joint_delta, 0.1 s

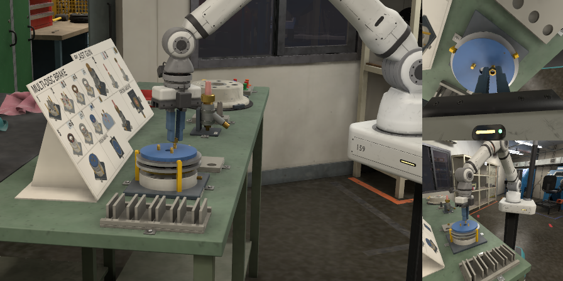R joints 21 41 89 0 48 -109, 625 -216 122, 3 -1 -100, -100 3 -3, 12. Torso joints 585. Base. Camera 1468 1197 545, -54 -80 -25, -83 55 2

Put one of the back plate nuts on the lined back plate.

R500505501500494500488 B500500500
